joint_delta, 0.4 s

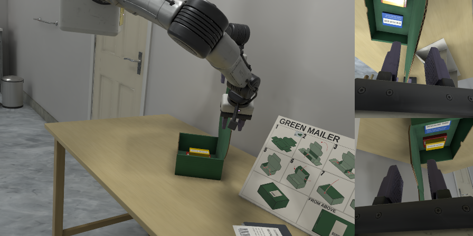R joints 70 52 -102 103 90 -40 -39, 475 -198 235, 7 50 -87, -99 13 0, 40. L joints 66 19 -75 96 67 -98 -26, 505 31 338, 0 0 -100, 99 -13 0, 40. Torso joints 542. Base. Camera 159 -1278 542, 12 96 -27, 99 -9 11

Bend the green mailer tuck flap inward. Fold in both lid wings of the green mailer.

R471453493451489526506482 L474494484467476532479482 B500500500
